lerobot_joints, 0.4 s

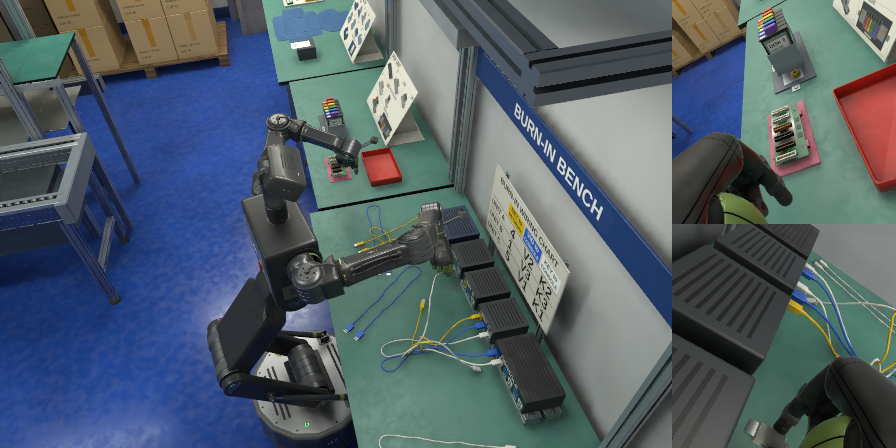R joints 99 9 -121 70 -88 100 -16, 536 -160 78, 10 -5 -99, -27 -96 2, 3, tips 16 34 124, 16 60 125, 7 45 63, -10 43 56, -22 42 50. L joints 113 66 -114 118 -115 106 -40, 430 403 171, 17 1 -99, 0 -100 -1, 11, tips 15 -28 125, 15 -66 125, 6 -43 74, -10 -40 66, -21 -39 60. Torso joints 387. Base. Camera -151 -1141 1498, 21 68 -70, 93 -37 -8
{"right_j1.pos": 98.7, "right_j2.pos": 9.4, "right_j3.pos": -121.1, "right_j4.pos": 70.0, "right_j5.pos": -88.1, "right_j6.pos": 100.4, "right_j7.pos": -16.4, "right_grip.pos": 3, "right_thumb_x.pos": 16.3, "right_thumb_y.pos": 34.3, "right_thumb_z.pos": 123.9, "right_index_x.pos": 15.7, "right_index_y.pos": 60.1, "right_index_z.pos": 125.2, "right_middle_x.pos": 6.9, "right_middle_y.pos": 44.7, "right_middle_z.pos": 63.0, "right_ring_x.pos": -9.7, "right_ring_y.pos": 43.1, "right_ring_z.pos": 56.2, "right_little_x.pos": -21.8, "right_little_y.pos": 41.7, "right_little_z.pos": 50.5, "left_j1.pos": 112.8, "left_j2.pos": 66.4, "left_j3.pos": -114.0, "left_j4.pos": 118.0, "left_j5.pos": -114.8, "left_j6.pos": 106.4, "left_j7.pos": -39.9, "left_grip.pos": 12, "left_thumb_x.pos": 14.9, "left_thumb_y.pos": -28.3, "left_thumb_z.pos": 124.7, "left_index_x.pos": 15.5, "left_index_y.pos": -65.9, "left_index_z.pos": 125.2, "left_middle_x.pos": 6.3, "left_middle_y.pos": -43.1, "left_middle_z.pos": 73.8, "left_ring_x.pos": -9.7, "left_ring_y.pos": -40.4, "left_ring_z.pos": 66.0, "left_little_x.pos": -21.0, "left_little_y.pos": -39.4, "left_little_z.pos": 59.5, "t1.pos": 387.3, "forward.pos": 0.0, "left.pos": 0.0, "turn_left.pos": 0.0}

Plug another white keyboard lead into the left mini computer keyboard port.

{"right_j1.pos": 98.4, "right_j2.pos": 8.4, "right_j3.pos": -121.8, "right_j4.pos": 68.3, "right_j5.pos": -89.7, "right_j6.pos": 99.9, "right_j7.pos": -19.4, "right_grip.pos": 0, "right_thumb_x.pos": 17.3, "right_thumb_y.pos": 46.3, "right_thumb_z.pos": 119.9, "right_index_x.pos": 17.6, "right_index_y.pos": 46.8, "right_index_z.pos": 120.6, "right_middle_x.pos": 6.8, "right_middle_y.pos": 44.7, "right_middle_z.pos": 63.0, "right_ring_x.pos": -9.9, "right_ring_y.pos": 42.5, "right_ring_z.pos": 56.0, "right_little_x.pos": -21.0, "right_little_y.pos": 41.0, "right_little_z.pos": 51.1, "left_j1.pos": 112.8, "left_j2.pos": 66.4, "left_j3.pos": -114.0, "left_j4.pos": 118.0, "left_j5.pos": -114.8, "left_j6.pos": 106.4, "left_j7.pos": -39.9, "left_grip.pos": 12, "left_thumb_x.pos": 14.8, "left_thumb_y.pos": -28.3, "left_thumb_z.pos": 124.7, "left_index_x.pos": 15.4, "left_index_y.pos": -65.6, "left_index_z.pos": 125.1, "left_middle_x.pos": 6.2, "left_middle_y.pos": -43.2, "left_middle_z.pos": 73.6, "left_ring_x.pos": -9.7, "left_ring_y.pos": -40.5, "left_ring_z.pos": 65.2, "left_little_x.pos": -21.2, "left_little_y.pos": -39.4, "left_little_z.pos": 59.3, "t1.pos": 387.3, "forward.pos": 0.0, "left.pos": -0.1, "turn_left.pos": 0.0}
